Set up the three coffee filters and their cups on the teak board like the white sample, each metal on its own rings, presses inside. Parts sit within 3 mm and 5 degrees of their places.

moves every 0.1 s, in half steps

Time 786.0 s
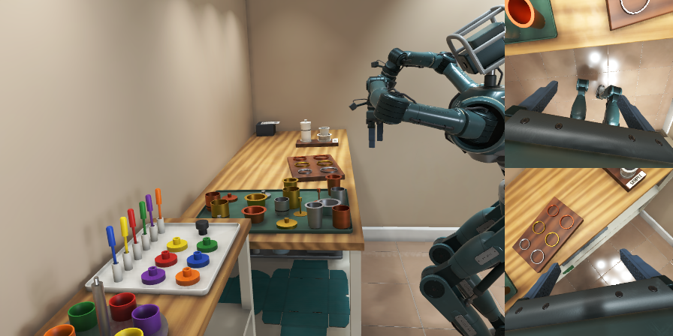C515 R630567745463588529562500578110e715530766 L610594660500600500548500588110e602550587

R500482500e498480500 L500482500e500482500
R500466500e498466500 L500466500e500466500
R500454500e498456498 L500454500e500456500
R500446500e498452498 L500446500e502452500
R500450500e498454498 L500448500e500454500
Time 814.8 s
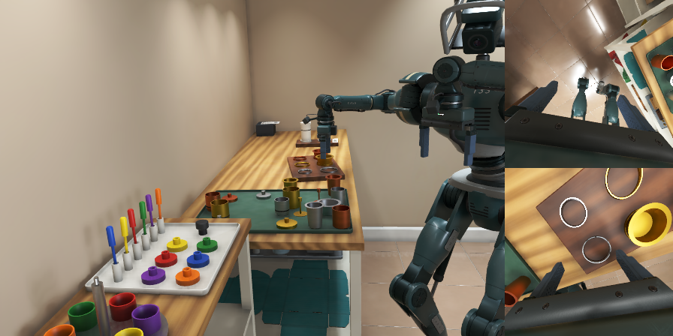C515 R569612697500600501533499595096e639564717 L615574516500600500447500585110e674530473

R483500394500490500500e437496499
R484500392500490500500e429488497
R484500392498490500500e424486494
R485500395498490500500
R484500390498490500500
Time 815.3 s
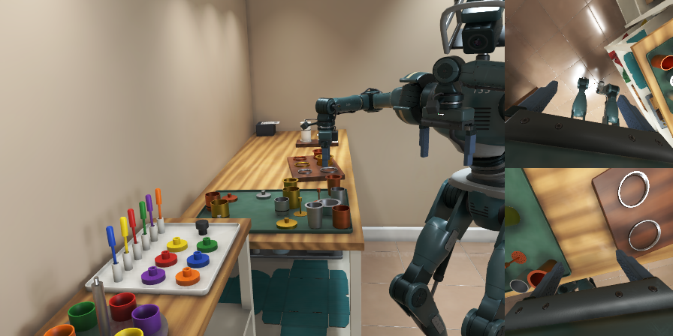C515 R565612668500600501523499597096e619560716 L615574516500600500447500585110e674530473

R486500393498490500500
R486498391498488500500
R486498393500488500500
R483500394500490500500
R484500392498490500500
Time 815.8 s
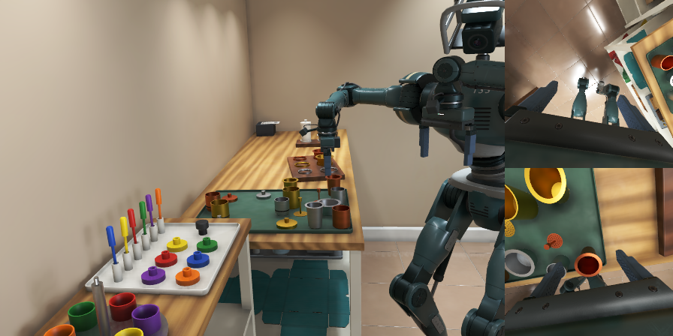C515 R561612635500600501513499599096e591551703 L615574516500600500447500585110e674530473

R484500390498490500500e411466418
R486500393498490502500e420466412
R485502395498490502500
R486504393498490500500
R486508403500490500500
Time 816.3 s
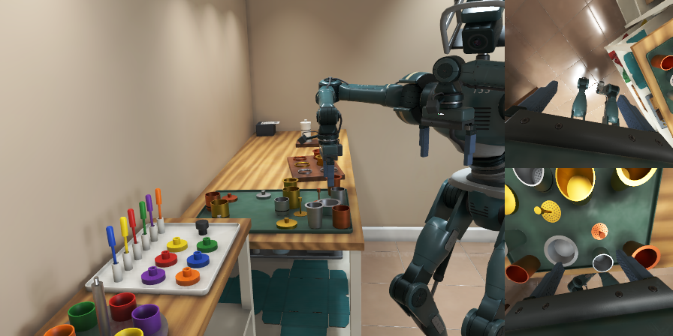C515 R557612609500600501504499600096e570543678 L615574516500600500447500585110e674530473

R489510418500492500500
R493512443498494500500
R497514467
R497510487
hold
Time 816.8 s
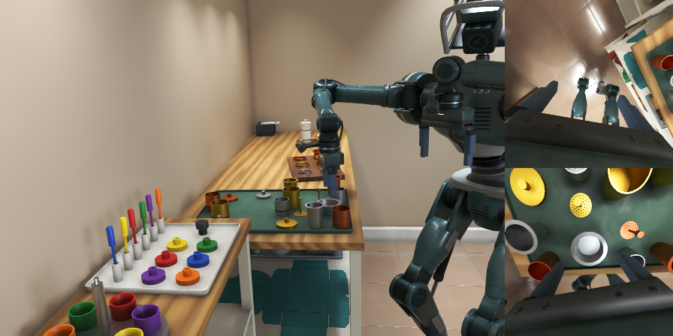C515 R555616593500600500499500600096e564544665 L615574516500600500447500585110e674530473

hold
hold
R498512502
R495528503500500502500
R495544503
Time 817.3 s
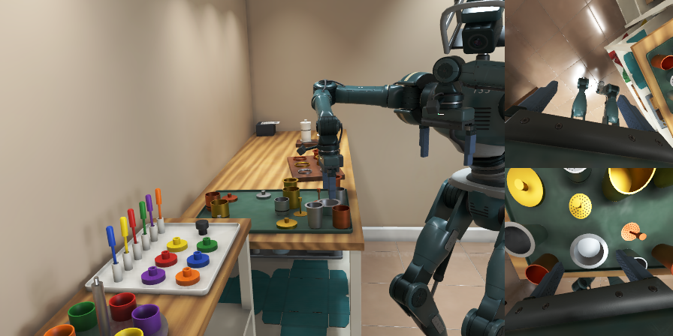C515 R555619593500600500499500600096e564545665 L615574516500600500447500585110e674530473

R496552501
R498544500e496508489
R500530500e497504493
R500514500
hold
